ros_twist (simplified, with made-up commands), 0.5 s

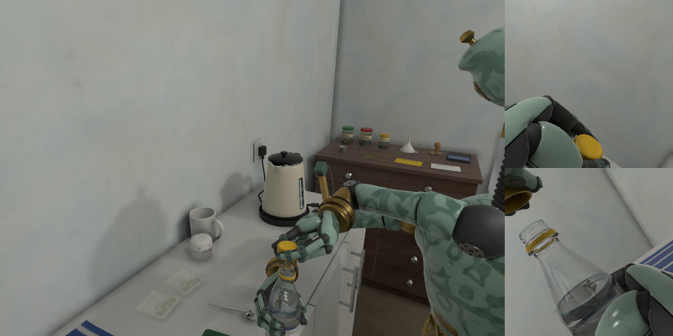R 477 12 135, -18 98 -12, 98 18 5, 29, tips 10 16 103, 17 59 104, 4 58 106. L 488 -11 262, 96 -4 -27, -4 -100 -3, 8, tips 12 -24 103, 13 -52 105, 6 -38 52. Camera 634 384 552, -23 -91 -34, -97 25 -1

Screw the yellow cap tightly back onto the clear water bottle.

right_twist: {linear: {x: 0.000, y: 0.001, z: 0.000}, angular: {x: 0.00, y: 0.00, z: 0.00}}
right_gripper: {position: 0.014}
right_thumb: {thumb_x: 0.002, thumb_y: 0.008, thumb_z: -0.009}
right_index: {index_x: 0.000, index_y: -0.006, index_z: -0.005}
right_middle: {middle_x: 0.000, middle_y: -0.005, middle_z: -0.003}
left_twist: {linear: {x: -0.001, y: 0.004, z: -0.001}, angular: {x: 0.00, y: 0.00, z: 0.00}}
left_gripper: {position: 0.000}
left_thumb: {thumb_x: 0.000, thumb_y: 0.000, thumb_z: 0.000}
left_index: {index_x: 0.000, index_y: 0.000, index_z: 0.000}
left_middle: {middle_x: 0.000, middle_y: 0.000, middle_z: 0.000}
